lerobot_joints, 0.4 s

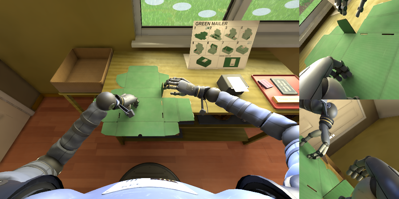R joints 43 50 -67 87 -11 36 51, 549 -108 77, 41 66 -63, 3 68 74, 50, tips 15 14 125, 21 79 125, 4 79 125, -12 80 122, -27 82 109. L joints 16 27 -33 119 27 -78 11, 459 97 17, 0 1 -100, -84 55 1, 49, tips 15 -14 125, 20 -76 125, 4 -80 125, -12 -80 122, -28 -82 109. Torso joints 604. Base. Head 0 54. Camera 120 -1 586, 58 0 -81, 0 -100 0
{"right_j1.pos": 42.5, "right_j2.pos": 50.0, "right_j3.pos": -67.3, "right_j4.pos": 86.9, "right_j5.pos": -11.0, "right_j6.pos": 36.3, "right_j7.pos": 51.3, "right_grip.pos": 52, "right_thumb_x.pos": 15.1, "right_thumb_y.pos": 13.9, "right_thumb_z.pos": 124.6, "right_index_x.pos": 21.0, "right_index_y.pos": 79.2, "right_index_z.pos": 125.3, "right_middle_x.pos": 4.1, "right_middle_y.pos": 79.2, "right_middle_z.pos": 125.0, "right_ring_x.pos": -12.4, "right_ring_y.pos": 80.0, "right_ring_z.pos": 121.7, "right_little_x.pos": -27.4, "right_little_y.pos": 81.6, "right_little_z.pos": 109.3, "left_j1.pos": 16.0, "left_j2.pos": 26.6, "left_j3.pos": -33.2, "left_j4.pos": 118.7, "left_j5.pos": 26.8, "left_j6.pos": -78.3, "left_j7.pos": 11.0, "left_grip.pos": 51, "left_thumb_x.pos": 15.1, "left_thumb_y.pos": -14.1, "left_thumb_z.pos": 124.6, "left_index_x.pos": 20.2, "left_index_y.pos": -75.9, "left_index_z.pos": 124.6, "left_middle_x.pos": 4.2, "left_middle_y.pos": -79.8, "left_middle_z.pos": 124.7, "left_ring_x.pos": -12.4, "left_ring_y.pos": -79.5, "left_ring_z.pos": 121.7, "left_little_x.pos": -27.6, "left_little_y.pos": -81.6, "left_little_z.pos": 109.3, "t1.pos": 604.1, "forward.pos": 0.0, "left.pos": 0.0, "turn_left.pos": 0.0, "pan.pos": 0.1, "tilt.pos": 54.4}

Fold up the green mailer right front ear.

{"right_j1.pos": 29.1, "right_j2.pos": 60.7, "right_j3.pos": -61.7, "right_j4.pos": 100.5, "right_j5.pos": -6.3, "right_j6.pos": 35.0, "right_j7.pos": 42.4, "right_grip.pos": 53, "right_thumb_x.pos": 15.1, "right_thumb_y.pos": 14.2, "right_thumb_z.pos": 124.5, "right_index_x.pos": 21.0, "right_index_y.pos": 79.2, "right_index_z.pos": 125.3, "right_middle_x.pos": 4.1, "right_middle_y.pos": 79.3, "right_middle_z.pos": 124.9, "right_ring_x.pos": -12.4, "right_ring_y.pos": 80.1, "right_ring_z.pos": 121.7, "right_little_x.pos": -27.3, "right_little_y.pos": 81.2, "right_little_z.pos": 109.2, "left_j1.pos": 15.3, "left_j2.pos": 26.6, "left_j3.pos": -33.6, "left_j4.pos": 117.6, "left_j5.pos": 26.4, "left_j6.pos": -77.2, "left_j7.pos": 10.7, "left_grip.pos": 45, "left_thumb_x.pos": 17.1, "left_thumb_y.pos": -20.5, "left_thumb_z.pos": 124.5, "left_index_x.pos": 20.7, "left_index_y.pos": -77.9, "left_index_z.pos": 125.6, "left_middle_x.pos": 4.2, "left_middle_y.pos": -81.0, "left_middle_z.pos": 125.3, "left_ring_x.pos": -12.4, "left_ring_y.pos": -79.7, "left_ring_z.pos": 121.7, "left_little_x.pos": -27.5, "left_little_y.pos": -81.2, "left_little_z.pos": 109.2, "t1.pos": 603.5, "forward.pos": 0.0, "left.pos": 0.0, "turn_left.pos": 0.0, "pan.pos": 0.1, "tilt.pos": 54.4}
